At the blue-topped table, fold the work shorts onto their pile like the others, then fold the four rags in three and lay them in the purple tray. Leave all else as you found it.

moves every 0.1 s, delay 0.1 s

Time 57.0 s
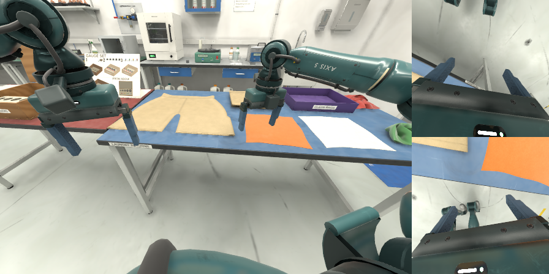C537 R544565352500600500596500528110e603523307 L444553310500600500404500472110e388510262 E484537

hold
E490499
E465495
E431490
E400486
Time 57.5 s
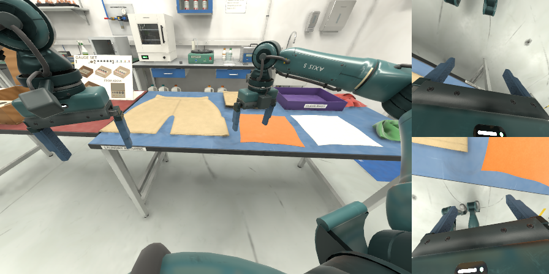C537 R535565355500600500594500535110e597523315 L438553305500600500406500465110e386510254 E480537

E382483
E382483
E400486
E434491
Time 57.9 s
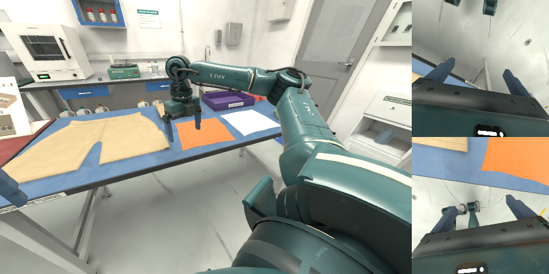C533 R474567356500600500568500574110e548524349 L411554268500600500433500426110e387512198 E453533

hold
hold
hold
hold
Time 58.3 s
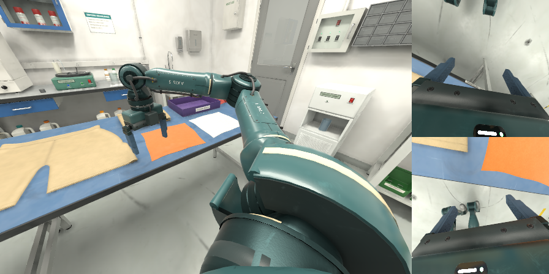C532 R453567350500600500554500584110e527525355 L405555252500600500446500416110e394512179 E443532

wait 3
R500497500e500497500 L500497500e500497500
R500490500e500490500 L500490500e500490500
R500482500e500482500 L500482500e500482500
R500476500e500478500 L500476500e500477500
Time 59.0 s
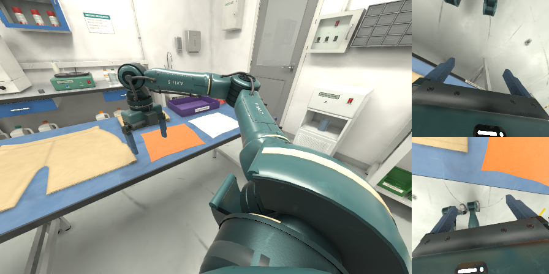C532 R453567350500600500554500584110e527525355 L405555252500600500447500415110e394512179 E443532

R500472500e499476500 L500472500e501475501
R500474500e499476499 L500473500e501476501
R500477500e500478500 L500478500e500479500
R500480500e500479500 L500480500e500480500
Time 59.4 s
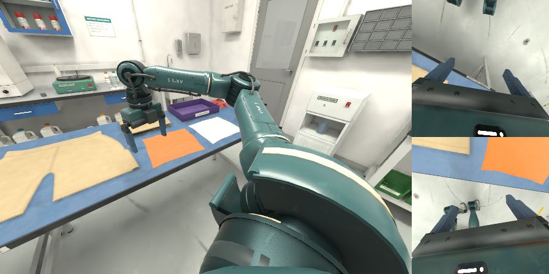C532 R453565350500600500554500584110e526524355 L405553252500600500447500415110e395511179 E443532

R500481500e500480500 L500481500e500480500
R500480500e500480500 L500480500e500480500
R500482500e500481500 L500482500e500480500
R500487500e501483501 L500487500e499483499
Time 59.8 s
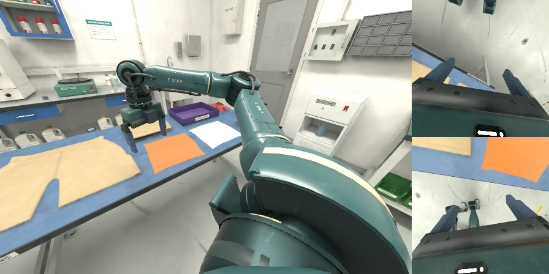C532 R453565350500600500554500584110e526524355 L405553252500600500447500415110e395511179 E443532

Re501491501
L500499500
hold
hold
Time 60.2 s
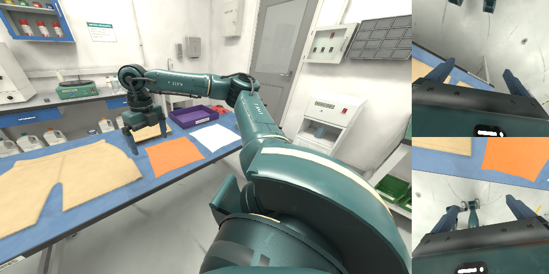C532 R453568350500600500554500584110e526525355 L405555252500600500447500415110e394512179 E443532

hold
E503501
E521510
E552525
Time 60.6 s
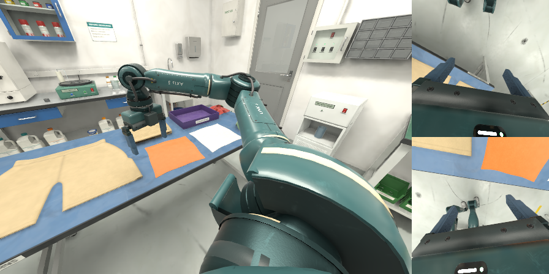C532 R453568350500600500554500584110e527525355 L405555252500600500446500416110e394512179 E443532

E585541
E607552
E610553
E593545
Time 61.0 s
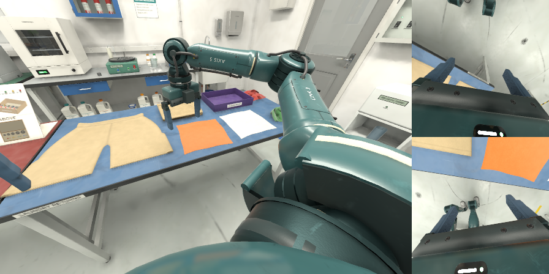C540 R489565359500600500576500565110e561522344 L416552279500600500425500434110e384509212 E459540

E559529
hold
hold
hold
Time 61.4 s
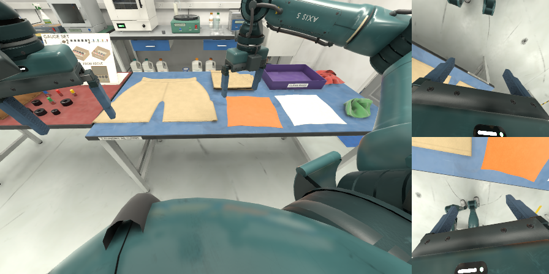C549 R530562358500600500592500538110e594519321 L435549305500600500408500461110e385506251 E478548

hold
hold
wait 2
B504497500
B512492500
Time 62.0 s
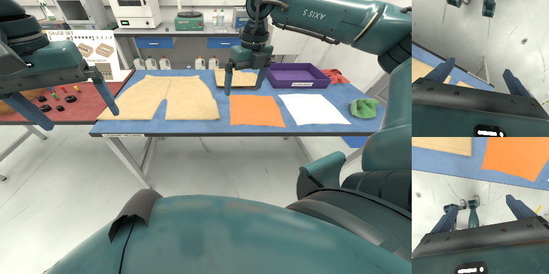C549 R532562358500600500593500537110e595519320 L436549306500600500407500462110e385506253 E478549

B522486500
B531480500
B538475500
B544471499
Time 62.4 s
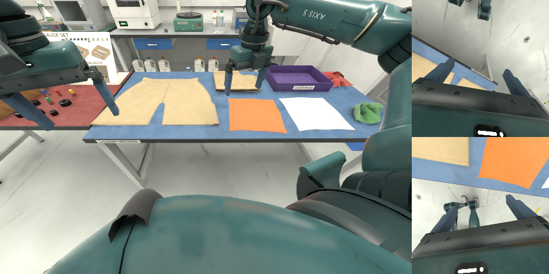C549 R532561358500600500593500537110e595519317 L436549306500600500407500462110e385506250 E478549

B549468499
B553466500
B555464500
B556463500
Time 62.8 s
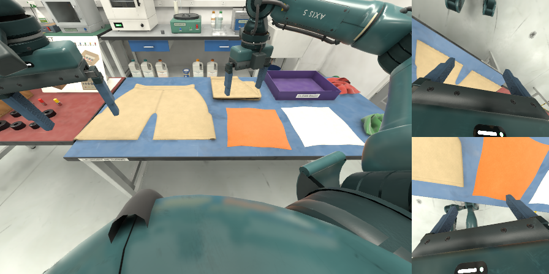C549 R532562358500600500593500537110e594519316 L436549306500600500407500462110e384506249 E478549

B555464499
B553466499
B550468499
B545471500
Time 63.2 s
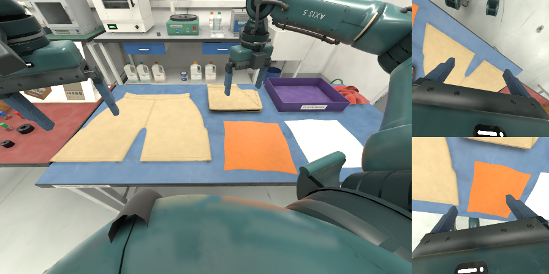C549 R532562358500600500593500537110e594519316 L436549306500600500407500462110e384506249 E478549

B539474500
B531479500
B523485500
B515491500
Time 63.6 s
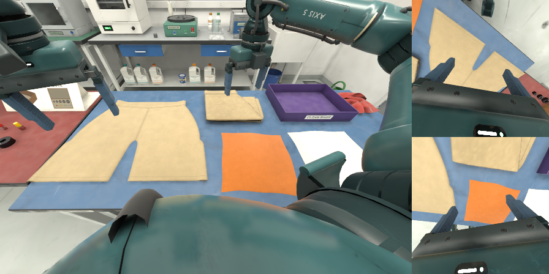C549 R532562358500600500593501537110e595519318 L436549306500600499407500462110e385506251 E478549

hold
hold
hold
hold
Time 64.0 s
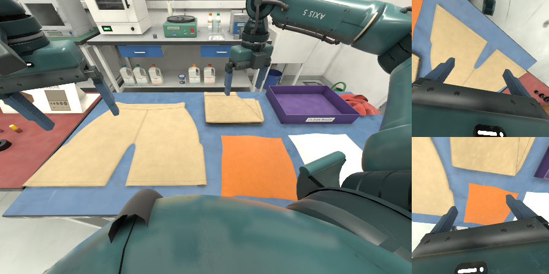C549 R532561358500600500593500537110e595519320 L436549306500600500407500462110e385506253 E478549

hold
hold
B501502500
B503506500
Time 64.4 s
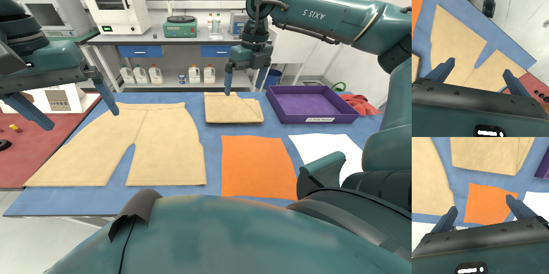C549 R532562358500600500593500537110e595519320 L436549306500600500407500462110e385506253 E478549

B505511500
B507515500
B509519500
B511522500
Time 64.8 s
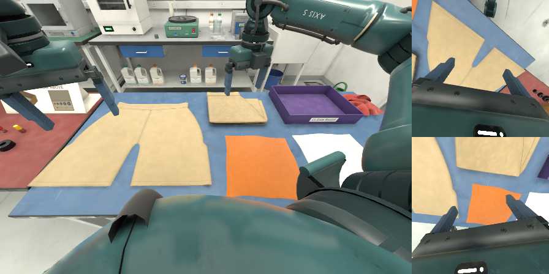C549 R532562358500600500593500537110e596519319 L436549306500600500407500462110e386506253 E478549

B513526501
B514529501
B516532500
B517534500
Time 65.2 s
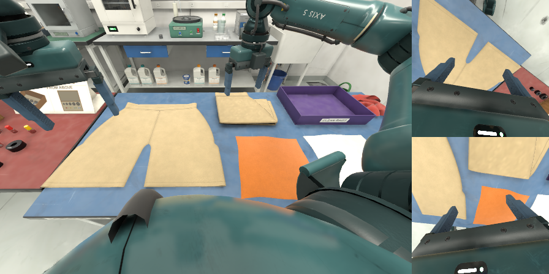C549 R532562358500600500593500537110e597519319 L436549306500600500407500462110e387506252 E478549

B518536500
B518538500
B518539500
B519539501
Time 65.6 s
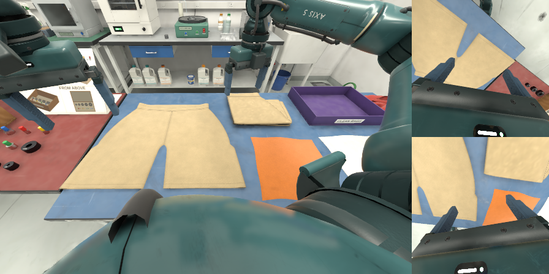C549 R532562358500600500593500537110e595519320 L436549306500600500407500462110e385506253 E478549

B519538501
B519538500
B518537500
B517535500
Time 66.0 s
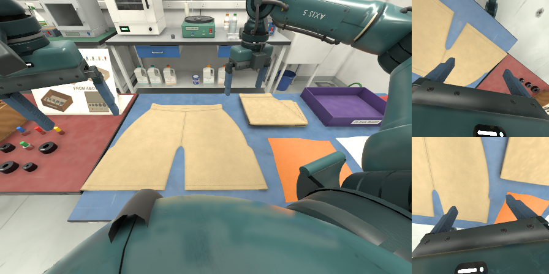C549 R532562358500600500593500537110e595519319 L436549306500600500407500462110e385506253 E478549

B516533501
B515531500
B514528500
B512525500
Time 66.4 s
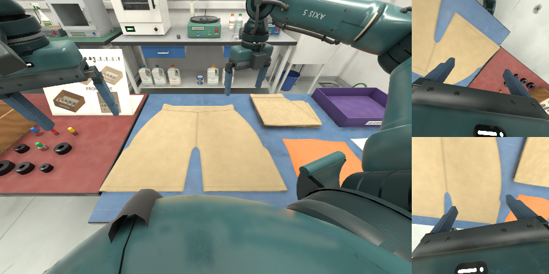C549 R532562358500600500593500537110e597519319 L436549306500600500407500462110e387506252 E478549

B510521501
B508517500
B506513500
B504509500
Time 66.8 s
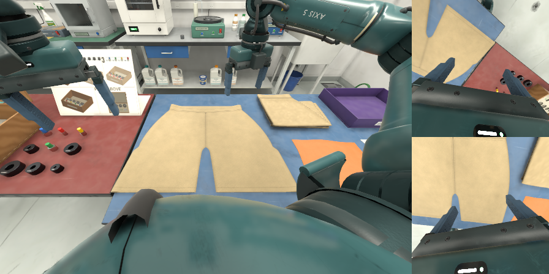C549 R532561358500600500593500537110e596519320 L436549306500600500407500462110e386506253 E478549

B503505500
hold
hold
hold
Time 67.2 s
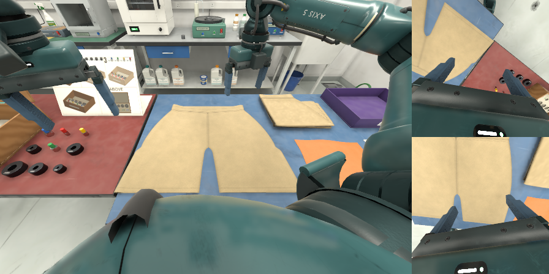C549 R532562358500600500593500537110e595519319 L436549306500600500407500462110e385506253 E478549

hold
hold
hold
R487508508503500501495 L498510499500493500495
R473515516506499503490 L497520497500487500489
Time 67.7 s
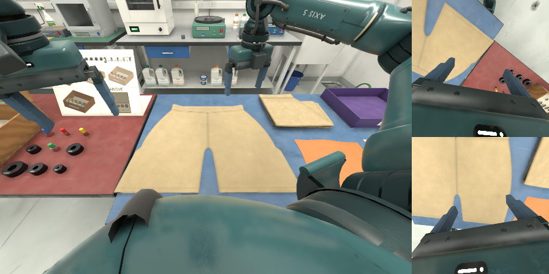C549 R531562358499600501593500537110e595519320 L436549306500600500408500461110e385506253 E478549

R467519520507499503500 L495526497500484500500
R467518520508499503494 L495525497500484500494
R468518519508499503500 L496524497500484500500
R468518519508499503495 L496524497500484500495
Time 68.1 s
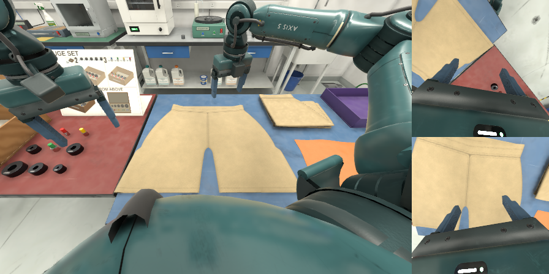C549 R518569366495599511592500538095e587520325 L434560304500600500419500441093e383510251 E478549

R467519520508500504500 L496525498500484500500
R467519520508500504495e477503510 L495525497500484500494e495506496
R468518520508499503500 L496524497500484499500e496505496
R468518520508499503495 L496524497501484499495
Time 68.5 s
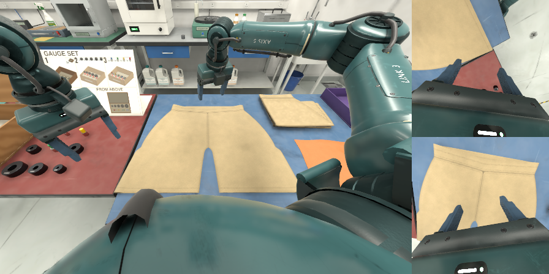C549 R504578375490597521592501539085e577522329 L433571303500600500436499423082e380513250 E478549

R468519519508499504500 L496525497500484500500
R468519519508499504496 L495524498500484500495
R468518520508499503500 L496524498500484500500
R468518520508499503494 L496525497500484500494
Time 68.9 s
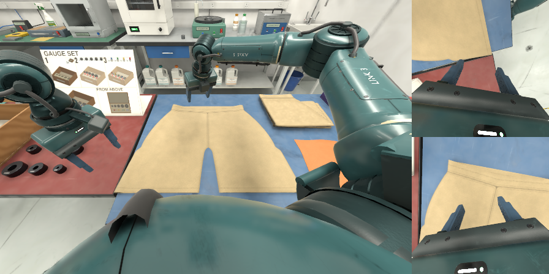C549 R490585383485594532592501540075e567526333 L431581302500600500456500410072e379517249 E478549

R468518519508499503500 L496524497500484500500
R468518519508499503496 L496524497500484500495
R467518520508499504500 L496524497500484500500
R467518520508500504495 L495525497500484500495
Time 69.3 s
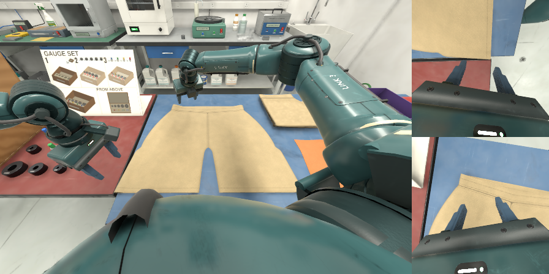C549 R476593391481589541591500541065e554531335 L429592301500600499478500402061e377521249 E478549

R468518520508500503500 L496524498501485500500e498507499
R470516518508499503500 L496523497500486500500
R481510512 L498514498500491500500
R493503505503500501500
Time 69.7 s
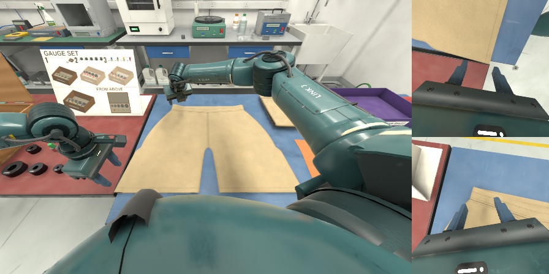C549 R463600399477583550591500542060e540538335 L427601299500600499500499400056e377525249 E478549

hold
L500499500500500500500
hold
hold
R497506505 L500506501
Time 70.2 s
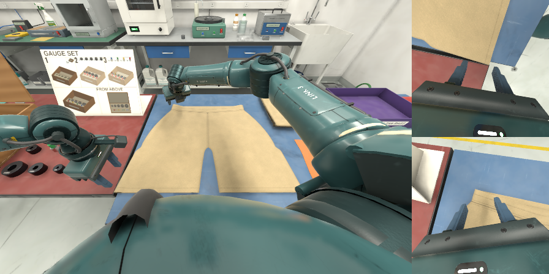C549 R462600400477582552591500542060e539539334 L427602299500600500501500400056e376525249 E478549

R493511509500500500503 L501512502
R490515511 L501514503
R490513511 L501514503
R490513511 L501513503
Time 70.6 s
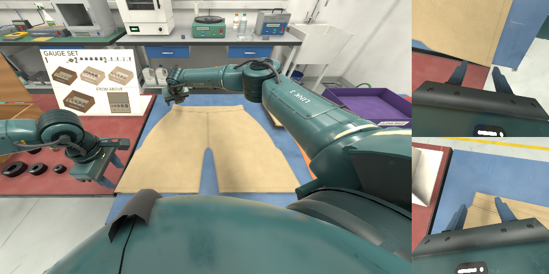C549 R460604403477583551591500542063e533542333 L428606300500600500501500400056e377527250 E478549

R490512510 L501513503
R494512506 L500512502
R498511502 L500511501
R500509501 L500511500
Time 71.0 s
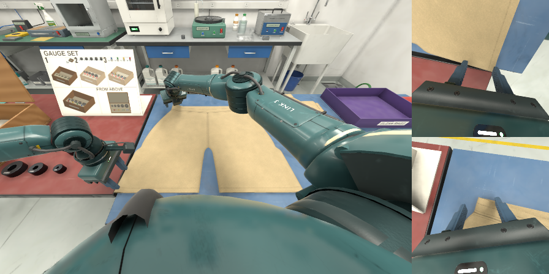C549 R456610407477583551591500542063e524548330 L428611301500600500501500400056e378530252 E478549

R500509500 L500510500
R500506500 L500506500
hold
hold
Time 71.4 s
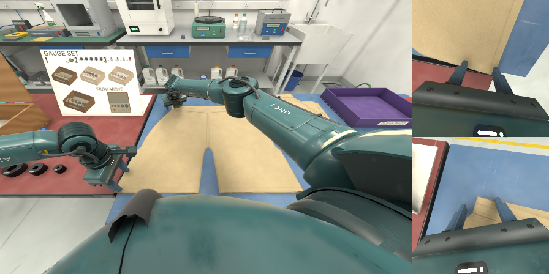C549 R456614407477583551591500542063e523550329 L428615301500600500501500400056e378532253 E478549

R500501500 L500501500
R500502500 L500502500
R500503500 L500503500
R500503500 L500503500
hold
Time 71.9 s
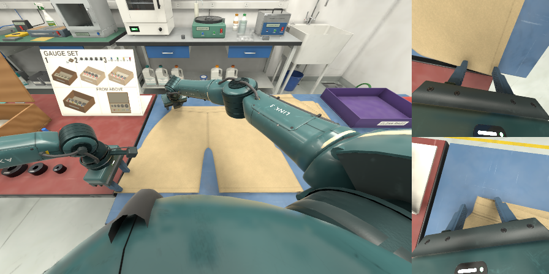C549 R456614407477582551591500542063e522551329 L428616301500600500501500400056e378533253 E478549

hold
hold
R500501500 L500501500
hold
R500502500 L500502500
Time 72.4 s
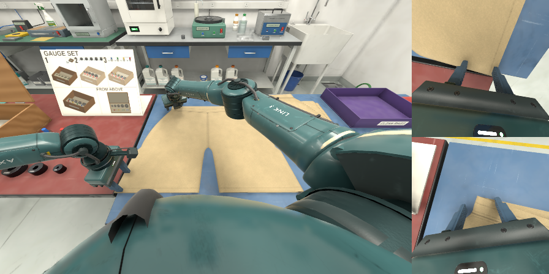C549 R456615407477582551591500542063e522551329 L428617301500600500501500400056e378533253 E478549

hold
L500501500
R500501500
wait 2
R500502500 L500501500
L500502500
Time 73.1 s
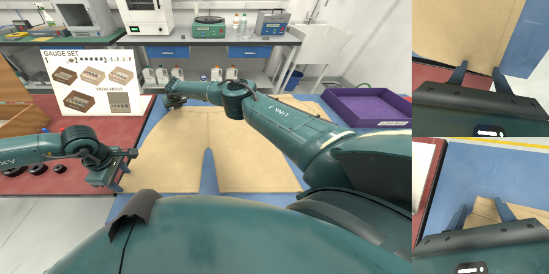C549 R456615407477582552591500542063e522552328 L428617301500600500501500400056e378533253 E478549

R500502500 L500502500
hold
hold
R501502500500500500495 L500501501500500500495
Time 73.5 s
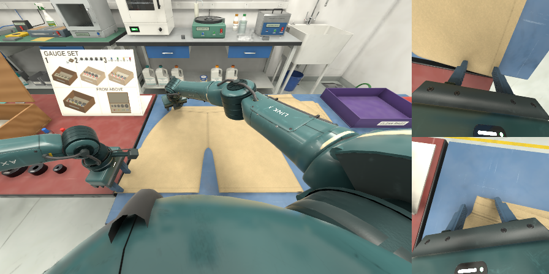C549 R456615407477582552591500542063e522552328 L428618301500600500501500400056e378533254 E478549

R502502501500500500489 L500501502500500500490
R502502501 L500500503
R501502500499500501493 L500500503500500500493
R502502501 L500500503
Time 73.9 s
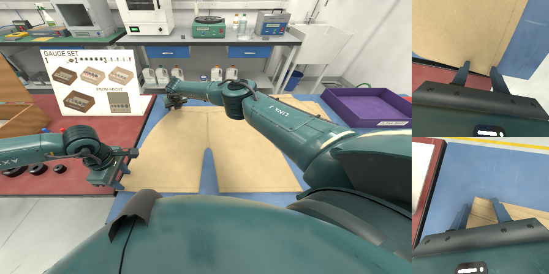C549 R457615407477582552591499541049e522552329 L428618302500600500501500400042e378534254 E478549

R502502501499500500493 L500500503500500500495
L500500503
R501502500500499500494 L500501503500500500495
R502502500 L500501503
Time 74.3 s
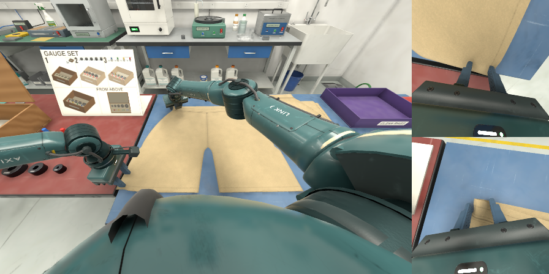C549 R458615408477583552591499541036e523552329 L428618303500600500501500400032e379534255 E478549

R502502501499500501494 L500500503500500500494
R502503501 L499500502
R502503500499500500493 L499500502500500500495
R502503501500500500500 L500500503
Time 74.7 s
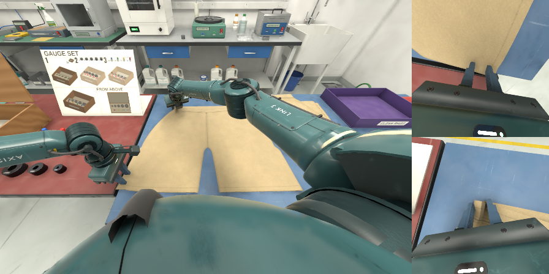C549 R459615408476582551591500542025e524551329 L428618304500600500501500400021e379534255 E478549

R502503501500500500494 L500500503500500500495
L500501503
R502503501499500500493 L500501503500500500495
R503503501
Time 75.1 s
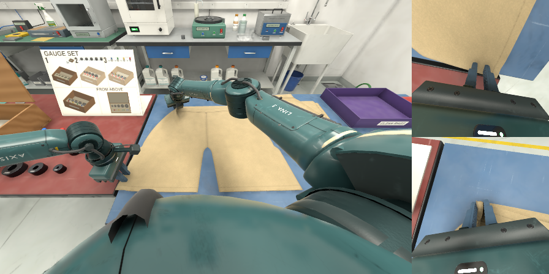C549 R459615408477582552591500542017e524551330 L428618305500600500501500400015e379534256 E478549

R502503500500500500495 L500500502500500500495
R503503501500500500495 L500500503500500500495e502496503
R503502501 L500500504
R503502501
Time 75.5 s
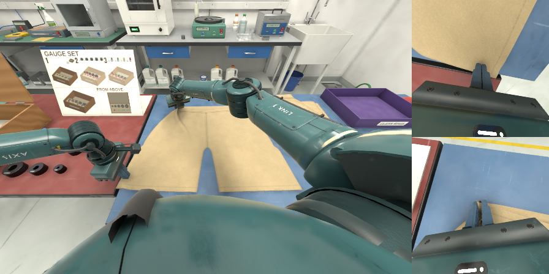C549 R460616409476582552591500542008e525552330 L428618306500600500501500400000e380534257 E478549

L500500501
hold
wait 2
L500495500
L500491500500500500515
